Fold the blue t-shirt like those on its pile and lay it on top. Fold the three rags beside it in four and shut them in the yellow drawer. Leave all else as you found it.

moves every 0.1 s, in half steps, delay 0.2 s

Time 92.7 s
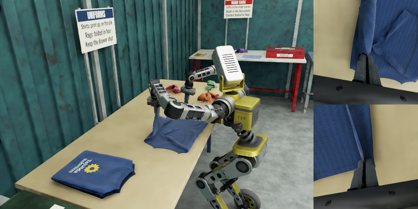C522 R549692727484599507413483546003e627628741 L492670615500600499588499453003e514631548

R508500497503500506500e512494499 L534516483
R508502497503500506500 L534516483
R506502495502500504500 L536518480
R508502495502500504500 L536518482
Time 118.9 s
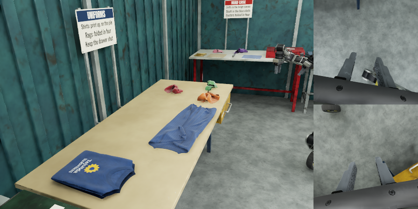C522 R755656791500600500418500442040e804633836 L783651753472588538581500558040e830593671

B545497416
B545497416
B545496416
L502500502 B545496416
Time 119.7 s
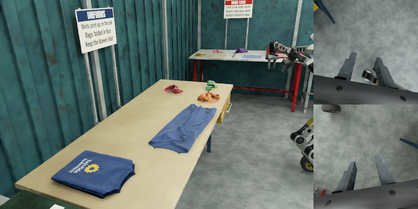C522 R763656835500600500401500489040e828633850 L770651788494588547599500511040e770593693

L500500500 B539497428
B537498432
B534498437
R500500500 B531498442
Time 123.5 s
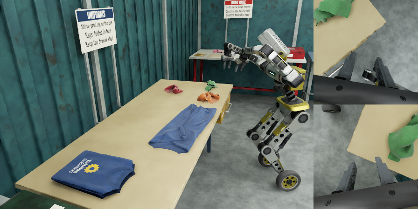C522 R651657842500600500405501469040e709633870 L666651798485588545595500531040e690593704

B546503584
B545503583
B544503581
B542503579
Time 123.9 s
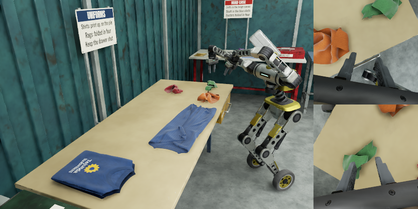C522 R610657810500600500416501446040e660633852 L636651771474588540584500554040e683593686

B541503576
B539503573
B537503569
B535502564
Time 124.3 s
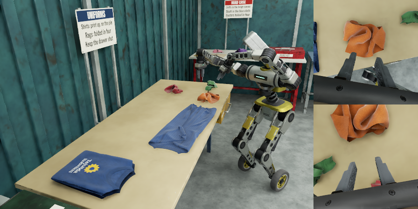C522 R581657772500600501431501428040e620633824 L616651741466588533569500572040e681593668

B532502559
B529501554
B526501548
R500500502 L500500502 B523501542
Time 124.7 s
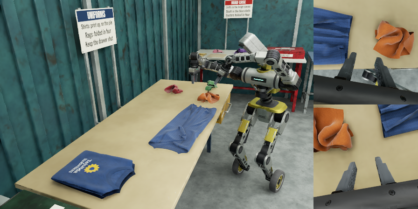C522 R566657738500600501445501417040e594633797 L605651714461588526555500583040e683593654

B520501536
B516500530
B512500523
R500500502 L500500502 B508500516
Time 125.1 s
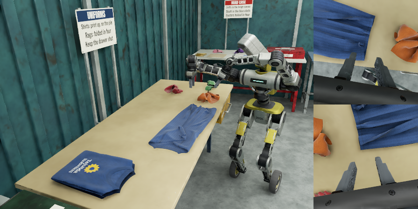C522 R559657716500600501455501411040e581633778 L601651696458588521545500589040e685593646

R500500504 L500500502 B505500508
L500500502
hold
hold
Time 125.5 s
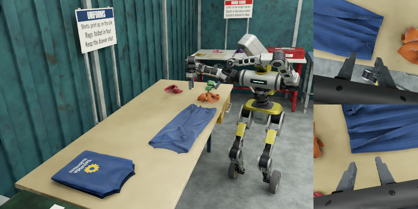C522 R557657711500600501457501410040e578633772 L600651692457588520543500591040e685593644

hold
hold
R503526508500502500500 L504532502500502500500
R504552518500504500503 L506566501500504502503
R504564522500504500500 L506580503502504502500e489516493
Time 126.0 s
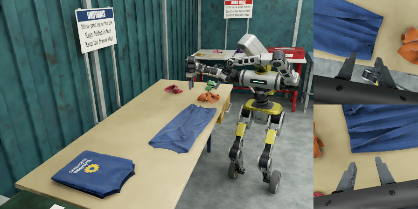C522 R558657711500600500457500410040e578634773 L600652692457588520543500590040e685593644

R506562520500504500500 L508578503502504502500e488514497
R506562520500504500500 L508578503500504502500e484514500
R504558518500504500500 L506572501500504502500e482518500
R503536512 L504546502e486526485
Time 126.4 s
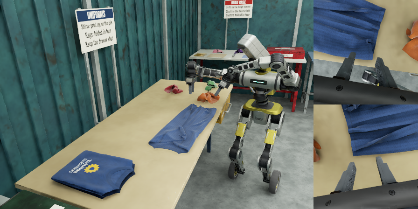C522 R559671715500600500454500411043e581644779 L602669692457587522546500589043e682597643

R502512504 L502516500e491536467
Le492544459
Le490550457
Le490556459
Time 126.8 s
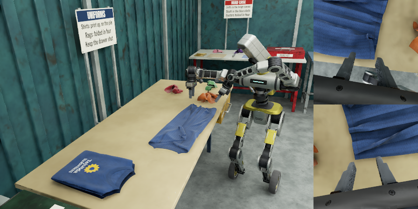C522 R559677717500600500453500412043e582647781 L603677693456587523547500588043e679604637

Le488562463
Le491564467
Le489566473
Le490570477
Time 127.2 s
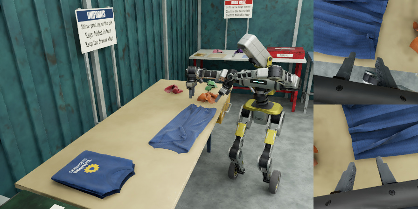C522 R559677717500600500453500412043e582647781 L603677693456587523547500588043e676617629

Le488574483
R500504502 L500504502500502500500e489576489
R501526508500502500500 L502530502e493564493
R503548514 L504558504500504502500
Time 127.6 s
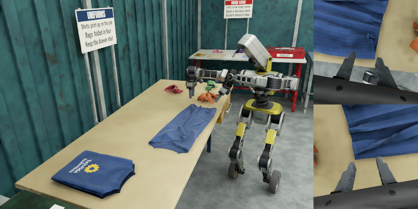C522 R559677717500600500453500412043e582647781 L603677692457587523547500588043e674633626

R503558512500502500500 L497564506
R503556506e514508517 L485556512
R500556502e509498511 L477550514
R500552500 L477546512
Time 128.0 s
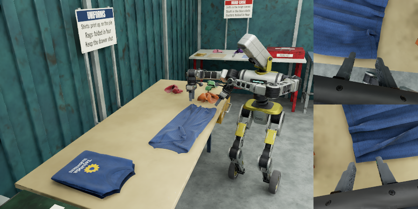C522 R560687719500600500452500412043e585651785 L602688694456587524548500587043e673642626

R500534500 L485530508
hold
hold
hold
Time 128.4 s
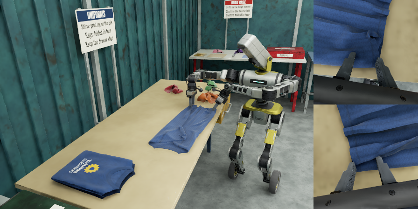C522 R560696720500600500452500412043e586651786 L598696696456587524549500587043e670645629

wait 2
R500502500 L500502500
R500506500 L498504500
R500510500 L496506502
R500510500 L496506502
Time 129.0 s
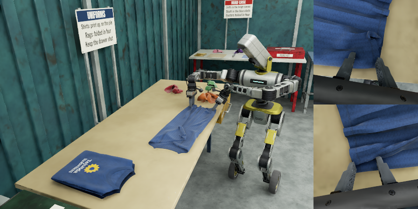C522 R560696720500600500452500412043e586651786 L598696696456587524548500587043e670645629

R500508500 L498506502
R500508500 L498506502
R500510500 L496506502
R500510500 L496506502
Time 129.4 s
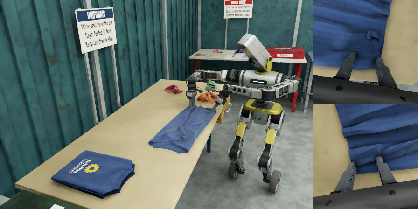C522 R560698720500600500452500412043e587651786 L598697696456587524549500587043e670646630

R500508500 L496506502
R500508500 L496506502
R500510500 L498506500
L498506500
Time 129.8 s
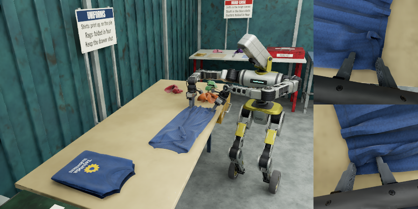C522 R560699720500600500452500412043e587651786 L597698697456587524548500587043e669647630

R500506500 L496508500
hold
R500508500
hold
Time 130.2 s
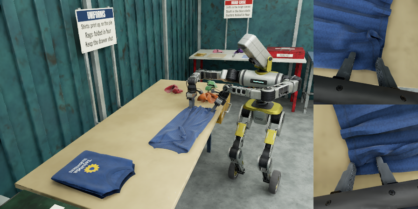C522 R560700719500600500452500412043e587651786 L596699697456587524548501587043e669647631

L498508500
R500508500500500498496 L498508500502500498496
R498508498 L498508498
R498508496500500500493 L498508496500500498496
R498508496 L496508496
R498508496500500500496 L496508496500500500495
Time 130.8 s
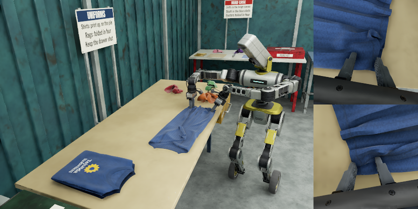C522 R560700719500600500452500412034e586651786 L596699697456586524548500587035e669647631

R495508494 L495508494
R496508496500500500495 L495508494502500498496
R496508496 L495510492
R498508496500500500495 L497510492500500498495
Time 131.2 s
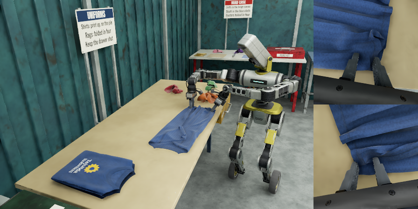C522 R559700718500600500452500412026e585650785 L596699696455586524549501587026e669647630

R495508494 L495510492
R495508494500500500495 L495510492500498498496
R495510494
R498508496500502500496 L497510492500500498495
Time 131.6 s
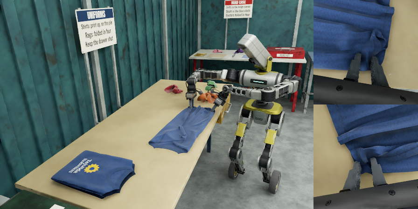C522 R559700717500600500452500412017e585649784 L595699695456586524549500587017e670648630

R496508496
R495508494500500500495 L497510492500500498497
R495508494 L495510492
R495508494500500500497 L495510492500498498497
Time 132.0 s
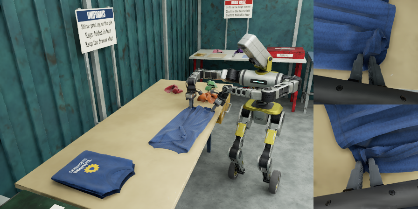C522 R558700717500600500452500412008e584649783 L595699694456586525549500587010e670648630

L495510492
R498508496 L497512492
L497512492
hold
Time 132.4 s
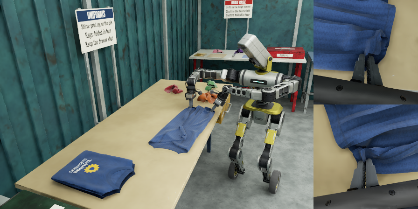C522 R558700716500600500452500412004e583648783 L594699694455586525548500588006e670648630

hold
hold
hold
hold
L498512496
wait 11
R498510498
hold
R498508500
hold
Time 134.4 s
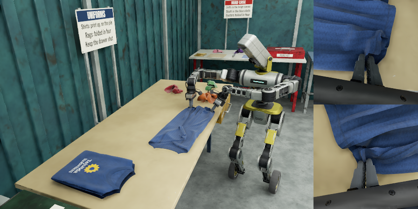C522 R558700715500600500452500412004e583648782 L594699693455586525548500588006e670648630

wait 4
R498510500
hold
hold
hold
R498508500 L498514496
hold
L500512496
R498510500
hold
hold
L498514496
R498508500
L500512496
hold
R498510500
hold
hold
R498508500
hold
hold
R498510500
hold
hold
R498508500
hold
hold
R498510500
hold
hold
R490494499 L499498494498500496500
R484478500500502498500 L499484490497500494500
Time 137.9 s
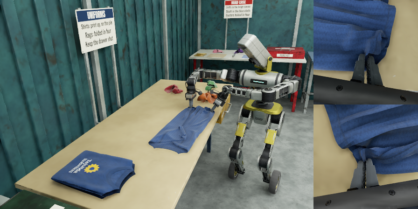C522 R558700715500600500452500412004e583648783 L594699693455586525548500588006e670648630

R483468494 L497472486498500496500
R487462487 L498464482
R486462483 L498464478
R484464483 L498466478
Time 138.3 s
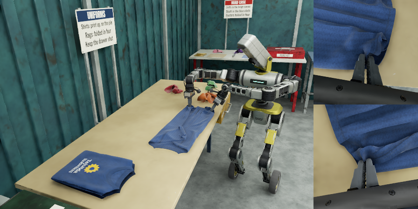C522 R555694714501600500451500413004e582646780 L593694690457587523548500588006e670645629

R486464483 L498466478
R486464483 L498466478
R488464479 L496466476
R491468473 L493468475
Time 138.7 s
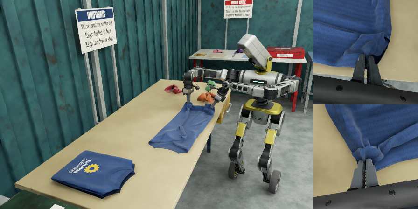C522 R551686710501600500451500413004e579642776 L593686686457587523548500588006e672642627

R493468471 L493468473
R493468471 L495468472
R491468473 L495468472
R491470471 L493468473
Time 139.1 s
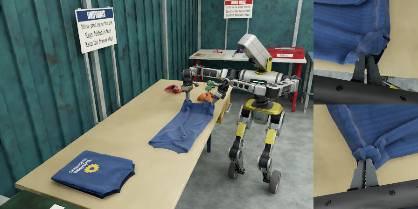C522 R550678704501600500451500413004e576637770 L592679680457587523548500588006e673639625

R493468471 L493468473e506480495
R493468471 L495470472
R493468471 L493468473
R491472475e495474470 L493470475
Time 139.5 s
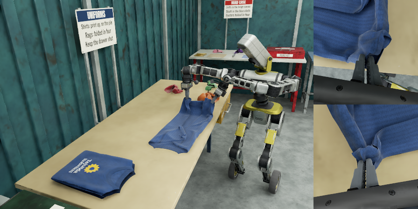C522 R548671698501600500451500413004e574632764 L590672674457587523548500588006e675636624

R494482484e498480482 L496482484
hold
L500500500
hold
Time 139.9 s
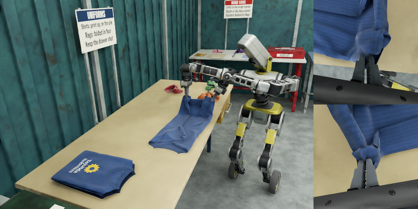C522 R547667694501600500451500413004e573628760 L590668671457587523548500588006e675634624

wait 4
B505500500
B514500500
B525500500
B535500500
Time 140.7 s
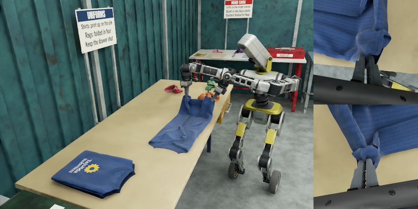C522 R546667694500600500451500413004e572628758 L589668670457587523548500588006e674634622

B544500500
B552500500
B559500501
B563500501
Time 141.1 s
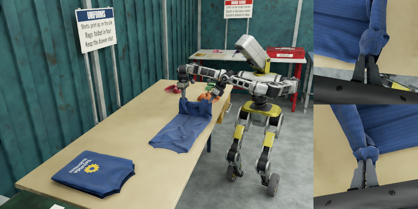C522 R537667681500600500451500413004e561628743 L579668657457587523548500588006e663634607

B566500500
B567500500
B567500501
B564500501
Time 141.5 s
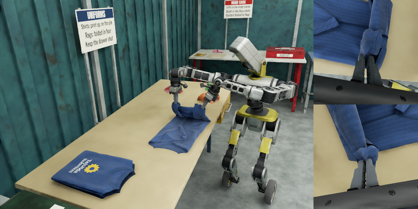C522 R520667658501600500451500413004e544628720 L563668634457587523548500588006e646634584

B560500500
B554500500
B547500500
B538500500
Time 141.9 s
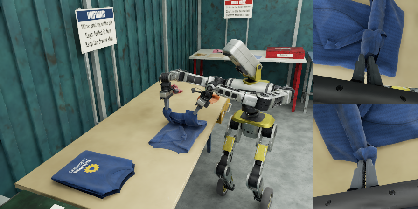C522 R504667636501600500451500413004e528628699 L547668612457587523548500588006e631634563

B529500500
B518500500
B508500500
hold
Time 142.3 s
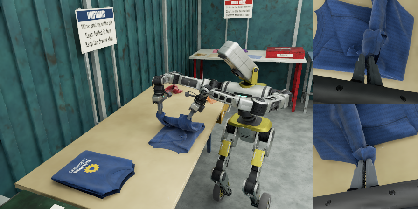C522 R495667623501600500452500413004e520628688 L537668599457587523548500588006e623634552

hold
hold
hold
hold
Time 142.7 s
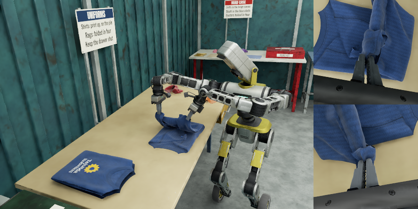C522 R494667623501600500452500413004e520628688 L537668599457587523548500588006e623634552

hold
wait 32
R497510488 L497510488
R493520475 L496518476
R493524469 L493524471
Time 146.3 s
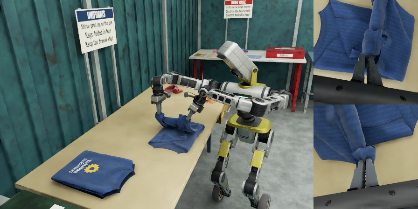C522 R494668622501600500451500413004e520628687 L537668598457587523548500588006e623635552

R493522471 L493524473
R491522473 L493522473500500502500
R493524471 L493522471
R493524471 L493522471
